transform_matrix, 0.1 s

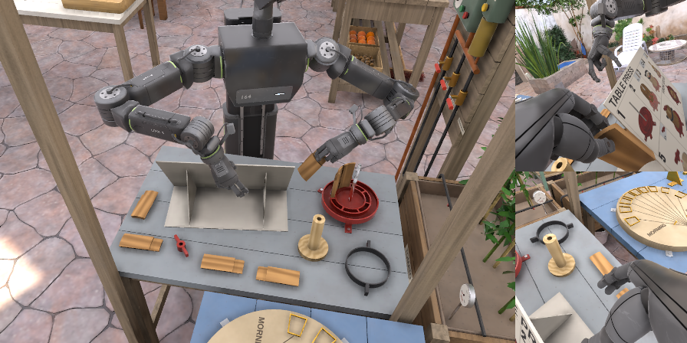R 446 -143 1022, -41 43 -80, 91 19 -37, 70, tips 12 -2 105, 20 81 106, 6 81 106, -8 34 55, -18 33 50. L 403 119 1037, -31 -37 -88, -47 86 -20, 3, tips 13 -33 105, 20 -49 105, 5 -48 105, -9 -35 47, -18 -35 43. Base. Camera 1250 -279 1837, -70 17 -69, 20 98 3
right matrix: 0.010 0.911 -0.413 0.446 0.882 0.187 0.433 -0.143 0.471 -0.368 -0.801 1.022; gripper: 0.070; thumb: 0.012 -0.002 0.105; index: 0.020 0.081 0.106; middle: 0.006 0.081 0.106; ring: -0.008 0.034 0.055; little: -0.018 0.033 0.050
left matrix: -0.829 -0.469 -0.306 0.403 -0.350 0.860 -0.370 0.119 0.436 -0.199 -0.877 1.037; gripper: 0.003; thumb: 0.013 -0.033 0.105; index: 0.020 -0.049 0.105; middle: 0.005 -0.048 0.105; ring: -0.009 -0.035 0.047; little: -0.018 -0.035 0.043
base: 0.000 0.000 0.000

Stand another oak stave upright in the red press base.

right matrix: -0.081 0.954 -0.290 0.466 0.922 0.182 0.342 -0.190 0.379 -0.240 -0.894 0.982; gripper: 0.071; little: -0.017 0.033 0.049
left matrix: -0.881 -0.383 -0.277 0.414 -0.341 0.921 -0.188 0.140 0.327 -0.071 -0.942 1.000; gripper: 0.000; thumb: 0.015 -0.052 0.097; index: 0.018 -0.039 0.102; middle: 0.004 -0.039 0.101; little: -0.018 -0.034 0.044
